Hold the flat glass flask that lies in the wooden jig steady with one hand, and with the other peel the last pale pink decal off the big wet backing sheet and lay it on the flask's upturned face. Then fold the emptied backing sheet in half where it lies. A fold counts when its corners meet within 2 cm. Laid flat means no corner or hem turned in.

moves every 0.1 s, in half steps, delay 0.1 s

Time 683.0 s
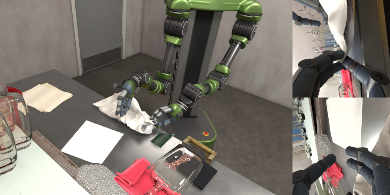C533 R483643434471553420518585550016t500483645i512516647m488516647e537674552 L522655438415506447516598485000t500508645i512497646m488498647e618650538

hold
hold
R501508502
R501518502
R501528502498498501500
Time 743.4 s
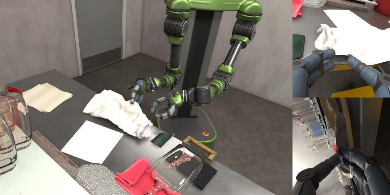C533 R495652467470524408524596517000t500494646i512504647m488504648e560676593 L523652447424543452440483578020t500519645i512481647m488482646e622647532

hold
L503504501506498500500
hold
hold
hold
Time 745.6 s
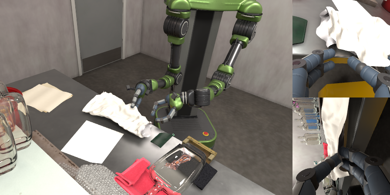C533 R495658467470526408498596528000t500494646i512504647m488504648e561676592 L524656447426550454437473572020t500519645i512481647m488482646e622647531

Rt500502497i500501498m500500498
R501498504t500491499i500511499m500511499
Rt500486499i500515499m500514499
R502498506t500485500i500514500m500515499
R504496505t500492500m500509500
Ri500503500m500504500
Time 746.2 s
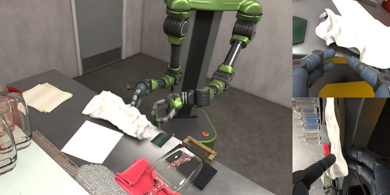C533 R495658467470526408498596528020t500481645i512517646m488517646e561676592 L524656447426550454437473572020t500519645i512481647m488482646e622647531

hold
hold
hold
hold
R507494529496498508500t500492500i500508500m500508500
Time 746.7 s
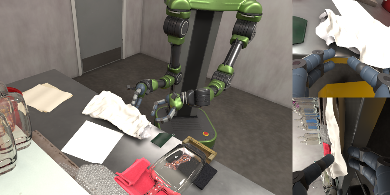C533 R496658467470526408498596528023t500479645i512519646m488519646e562676592 L524656447426550454437473572020t500519645i512481647m488482646e622647531

R510490556494498515500t500486500i500514500m500514500
R504486577497496522500
R493482580501494529500t500493500
R474478574505492536500m500503500
R461478567509490539500
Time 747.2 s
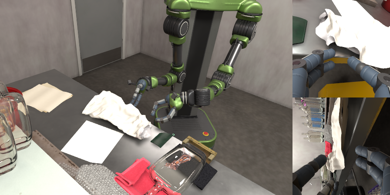C533 R496656478470521407485595526049t500466645i512532646m488533646e568675596 L524656447426550454437473572020t500519645i512481647m488482646e622647531

R451478562512490542500
R446478560514490542500
R441480553518490542500
R438480548519490540500
R433480541519490540500
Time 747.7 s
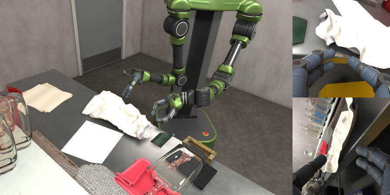C533 R485651490470520407457584532049t500466645i512533646m488533646e570676587 L524656447426550454437473572020t500519645i512481647m488482646e622647531

R430482536519490540500
R430482531519492538500
R438482529517492534500
R456486521514494523500
hold
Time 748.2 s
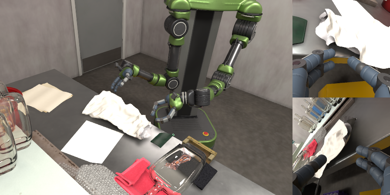C533 R472648497471524408435566538049t500466645i512533646m488533646e555678578 L524656447426550454437473572020t500519645i512481647m488482646e622647531

hold
hold
hold
R498498501504498513500 L503496501508496510500
R496496499512494523500 L503496503518492522500
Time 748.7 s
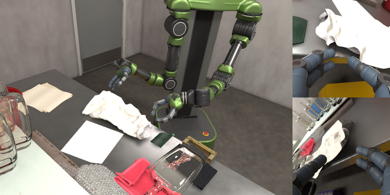C533 R470648497471526408432562539049t500466645i512533646m488533646e551678577 L524656447426550454437473572020t500519645i512481647m488482646e622647531

R493496498517490532500 L505498503524490530500
R493494498520488536500 L505498503528488533500
R493494498521488537500 L503500503530488532500
R493494498521488537500 L503498503530488534500
R492494496519488538500 L504498505530488534500
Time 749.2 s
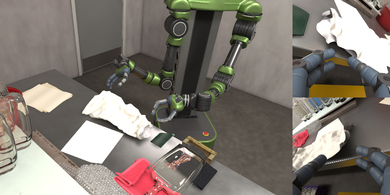C533 R468647497471530409418540540049t500466645i512533646m488533646e544678575 L524656447421543457439449561020t500519645i512481647m488482646e624649533

R491494497521488537500 L504498505528488535500
R492494496520488536500 L504498505528488533500
R493494498520488536500 L503498503528488533500
R493494498520488536500 L503498503528488533500
R493494498518488536500 L503496503528488535500
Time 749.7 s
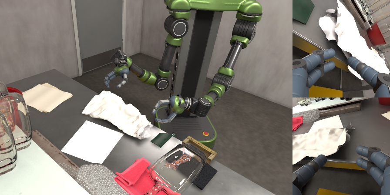C533 R466647496470535411408513536049t500466645i512533646m488533646e537677573 L524656447415532458450425543020t500519645i512481647m488482646e626653536

R494494500512492525500 L504498505530488534500
R496496501507496515500 L504500505530488534500
L504498505530488532500
L503498503527488531500
R503498501 L501498504518492524500
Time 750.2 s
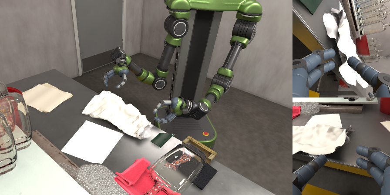C533 R465646496468537412406497533049t500466645i512533646m488533646e532676571 L525655448413521456467408522020t500519645i512481647m488482646e627656540

hold
hold
hold
L503498501500500500500
hold
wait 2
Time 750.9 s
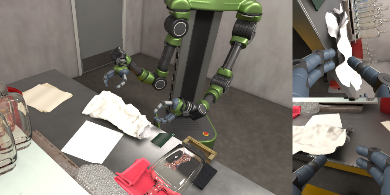C533 R465646496468537413406497533049t500466645i512533646m488533646e532676571 L525655448412517455474405516020t500519645i512481647m488482646e627657542

L494498500511496494500t500502500i500499500m500498500
L487498498520490489500
L482498495529488484500
L481500494530486484500i500499500
L480500492532486483500
L480498492532484483500
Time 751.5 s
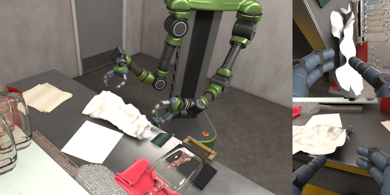C533 R465646496468537413406497533049t500466645i512533646m488533646e532676571 L522656447416529454466406502024t500521645i512481647m488480646e625657543

L480498490532484481500
L480496490530484484500
L479496488522488489500
L479494486
L479496486
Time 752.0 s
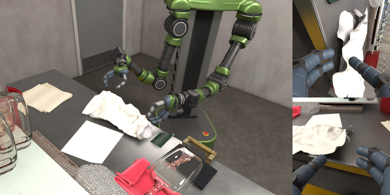C533 R465646496468537413406497533049t500466645i512533646m488533646e532676571 L518656445425548454457412478024t500521645i512480647m488480646e621654541

L477496487
L477496488
L480494490
L482494491i500497501
L484496490i500497501
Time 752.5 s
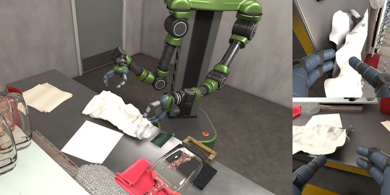C533 R465646496468537412406497533049t500466645i512533646m488533646e533676571 L513655442427550454456413476023t500521645i512482646m488480646e617649538

L490496495i500496501
Li500496501
hold
Li500497501m500498501
hold
